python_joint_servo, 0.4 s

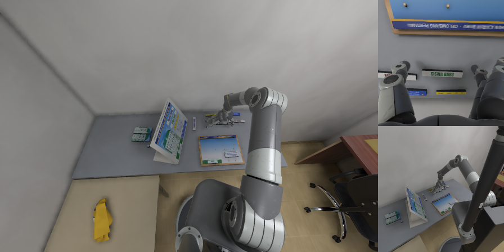R joints -2 70 17 72 -37 49 -98, 697 136 68, -1 0 -100, -36 93 1, 151, tips 0 -88 176, 30 125 157, 0 86 178, -30 122 159. Torso joints 981. Base. Camera 7 181 988, 53 19 -83, 33 -94 0
arm.servo_j([-0.028, 1.216, 0.296, 1.263, -0.639, 0.852, -1.705])
arm.gripper.move(0.151)
arm.move_thumb(0.000, -0.088, 0.176)
arm.move_index(0.030, 0.125, 0.157)
arm.move_middle(0.000, 0.086, 0.178)
arm.move_ring(-0.030, 0.122, 0.159)
torso.move(0.981)
base.move(0.000, 0.000, 0.000)

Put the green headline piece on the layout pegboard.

arm.servo_j([-0.087, 1.343, 0.300, 0.983, -0.654, 1.007, -1.790])
arm.move_index(0.030, 0.124, 0.157)
arm.move_ring(-0.030, 0.126, 0.156)
